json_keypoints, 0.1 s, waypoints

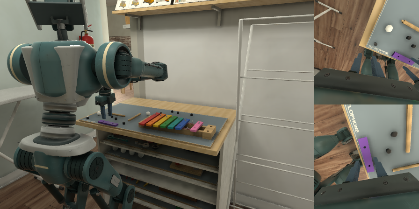R 295 1 62, 0 0 -100, 98 -22 0, 40. L 318 202 129, 0 0 -100, 0 -100 0, 28. Base. Camera -698 -621 460, 91 30 -29, 30 -95 -2
{"right": {"points": [296.0, 0.8, 182.1, 266.3, 7.4, 62.2, 324.7, -5.8, 61.9]}, "left": {"points": [318.4, 202.7, 248.8, 318.3, 178.4, 128.9, 318.5, 226.3, 128.8]}, "base": [0.0, 0.0, 0.000]}

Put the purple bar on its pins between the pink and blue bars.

{"right": {"points": [298.5, -0.9, 155.0, 268.8, 5.7, 35.1, 327.2, -7.6, 34.9]}, "left": {"points": [318.5, 201.5, 248.9, 318.2, 177.8, 128.9, 318.8, 225.7, 129.0]}, "base": [-0.1, 0.1, 0.000]}
